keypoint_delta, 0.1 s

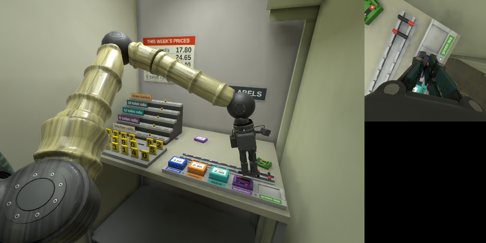R 251 328 509, 26 96 -6, -22 0 -98, 9. Camera 1249, 1 30 95, 100 -4 0

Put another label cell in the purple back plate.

R497509494498501484498501503
